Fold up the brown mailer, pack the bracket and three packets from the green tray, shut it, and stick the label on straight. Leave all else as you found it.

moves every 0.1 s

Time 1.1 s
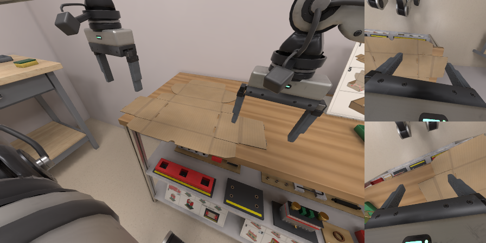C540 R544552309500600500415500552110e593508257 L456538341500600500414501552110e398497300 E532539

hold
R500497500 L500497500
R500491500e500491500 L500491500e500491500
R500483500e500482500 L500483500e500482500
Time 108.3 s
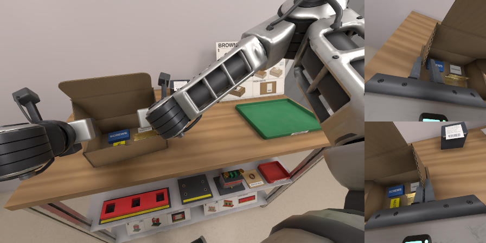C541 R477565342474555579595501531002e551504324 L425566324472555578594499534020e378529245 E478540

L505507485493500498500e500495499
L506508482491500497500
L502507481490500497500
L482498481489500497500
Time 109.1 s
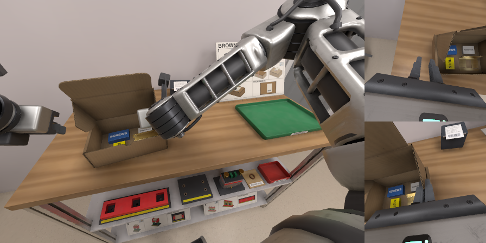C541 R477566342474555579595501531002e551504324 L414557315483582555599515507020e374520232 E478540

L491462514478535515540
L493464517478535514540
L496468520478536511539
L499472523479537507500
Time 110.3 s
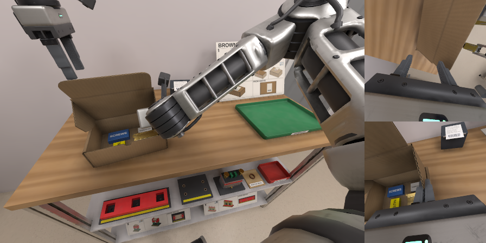C541 R477565342474555579595501531002e551504324 L432530339500600499532499405064e414500272 E478540

L523500505
hold
hold
hold
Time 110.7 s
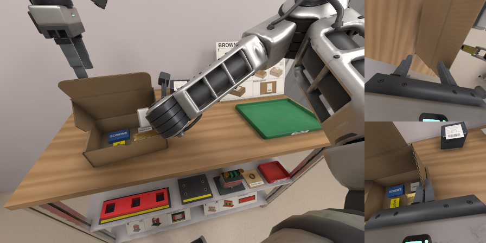C541 R477565342474555579595501531002e551504324 L434530339500600500533500406064e417499273 E478540

L503507490
L506514481
L506516480
L505516484499500500500
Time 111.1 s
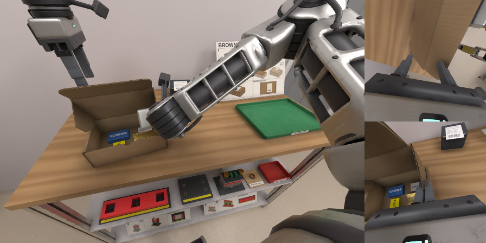C541 R477565342473554580595501531002e551504324 L437535333500600500533500406063e409500270 E478540

L505520487496500499500
L504523490494500498500
L502526495493500498500
L500526499494501498500
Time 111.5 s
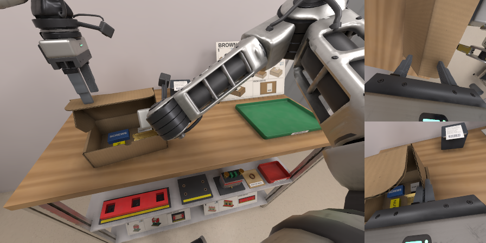C541 R477565342473554580595501531002e551504324 L438544329503600492533492406064e406504270 E478540

L498525504496501499500
L497524508500500500500
L496520510512500505500
L496515508522500508474
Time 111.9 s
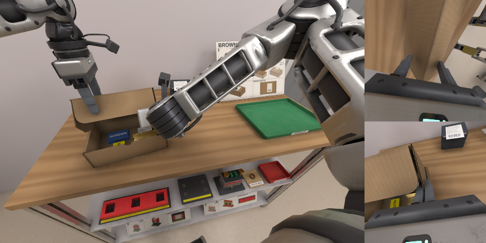C541 R476565342473555579595501531002e551504323 L437552332499600500533501406064e404508270 E478540

L498508505518500506500
L499503503
hold
L500501501501500500497
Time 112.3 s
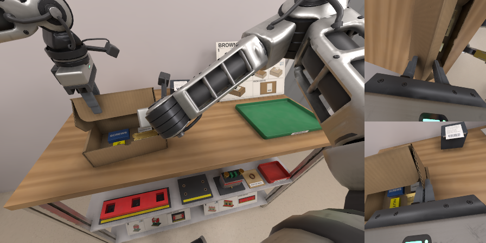C541 R477565342474555579595501531002e551504324 L436553333496599512533513406038e400508266 E478540

hold
R500500500500500500518
hold
hold
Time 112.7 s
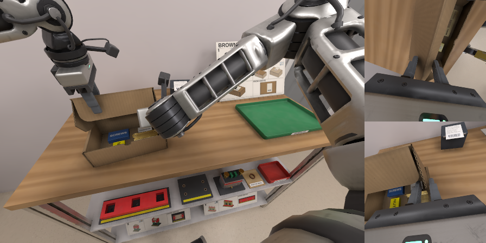C541 R477565342474555579595501531020e551504324 L436553333496599513533513406038e399508266 E478540

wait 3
R500500501
hold
R501502498499500500500
R505508486493500498500
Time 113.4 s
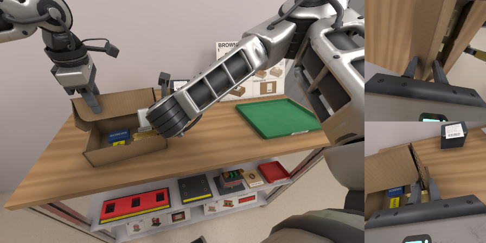C541 R477566341474556578595501531020e551504324 L436553333496599513533513406038e399508266 E478540

R513512476487500495500 L501501500500501500500
R530504486485500494500 L501502499501501501500
R544494506487499494500e559494487 L502505497505500502500
R535491523495494489500 L503512491513500505500
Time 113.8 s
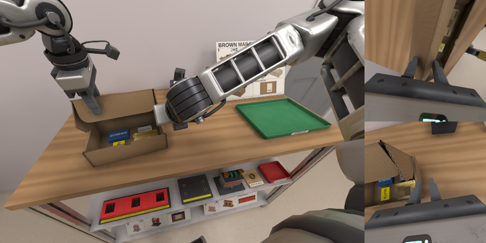C541 R490566339479572566595498532020e565503321 L437554332493598519532520407037e398508265 E478540

R516493532503489483500 L505519486522500507500
R506494537507486479500 L505525484526500509500
R505494538507485478500 L505528485527500510500
R505495538508485479500e495492498 L504528488526500509500
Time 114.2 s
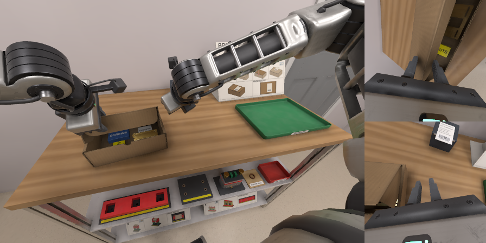C541 R494564354487571569581468549020e569501319 L439564325480582554527558423038e390509257 E478540

R504496538508486479534 L504526490520501506500
R504497537508486480500 L503518490498500499500
R504499536507487481500e497507504 L504511488474500491523
R504500536507487482500e497509505 L504509488465500488500
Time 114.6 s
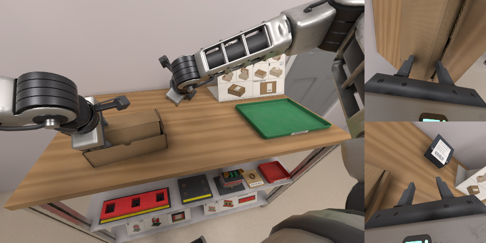C541 R496563370492567574556441558054e567500319 L440570321484588544529547417061e389512257 E478540

R503503537507488482500e496511506 L504513490467500488500
R502504537507488483500e495513507 L503518493468500489500
R502506537506488483500e494512507 L502519496471501490500
R502506537506487483500e494513507 L501512499481501493500
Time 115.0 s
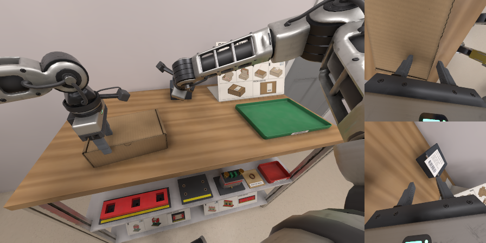C541 R497565386495561579528425560054e564505322 L442577318499600503533503405061e393516263 E478540

R501506536507487483500e493515507 L500504500
R501506536507488483500e491513506 L499486503
R501505535506489484500e492515506 L497469507499498500500
R501503523504492489500e496512504 L494467510499484498500
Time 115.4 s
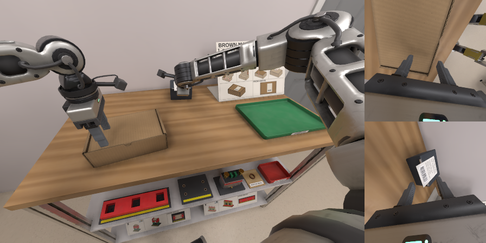C541 R498567401495555583499417555054e561511325 L441568320501600500536499407061e394514264 E478540

L493480510498469496460
L491489511498461495460
L490491512497458495460
L490491513497458495475
